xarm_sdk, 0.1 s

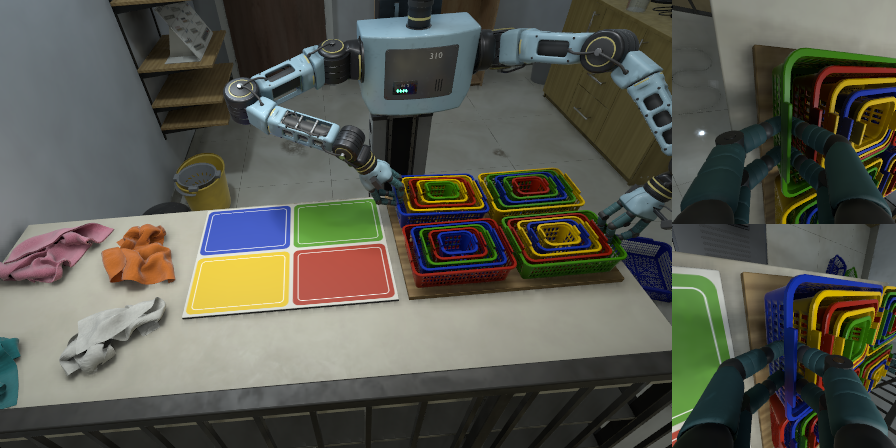R 350 -97 87, 0 56 -83, 0 83 56, 0, tips 19 -4 129, 19 8 131, -19 8 131, -19 -4 129. L 535 400 71, 0 -42 -91, 1 -91 42, 0, tips 19 6 130, 19 -6 130, -19 -6 130, -19 6 130. Base. Camera 1181 -277 806, -72 1 -70, 6 100 -5
right.set_servo_cartesian([350.3, -96.8, 86.6, 146.2, -0.1, 180.0])
right.set_gripper_position(0)
right.move_thumb(18.6, -4.5, 129.4)
right.move_index(18.6, 7.8, 131.0)
right.move_middle(-18.6, 7.9, 131.0)
right.move_ring(-18.6, -4.2, 129.2)
left.set_servo_cartesian([534.8, 400.3, 70.8, 155.0, 0.2, 0.3])
left.set_gripper_position(0)
left.move_thumb(18.6, 6.2, 130.0)
left.move_index(18.6, -5.9, 129.9)
left.move_middle(-18.6, -6.0, 129.9)
left.move_ring(-18.6, 6.1, 130.3)
base.move(0.0, 0.0, 0.0)

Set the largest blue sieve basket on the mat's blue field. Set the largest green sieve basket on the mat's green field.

right.set_servo_cartesian([349.7, -96.8, 88.4, 145.1, -0.2, 180.0])
right.move_thumb(18.6, 14.9, 118.0)
right.move_index(18.6, -24.8, 107.1)
right.move_middle(-18.6, -24.7, 107.1)
right.move_ring(-18.6, 23.1, 110.3)
left.set_servo_cartesian([535.0, 401.2, 71.9, 155.0, 0.0, 0.3])
left.move_thumb(18.6, -14.7, 117.0)
left.move_index(18.6, 24.2, 108.9)
left.move_middle(-18.6, 24.0, 108.9)
left.move_ring(-18.6, -24.9, 108.1)
base.move(0.1, 0.0, 0.0)
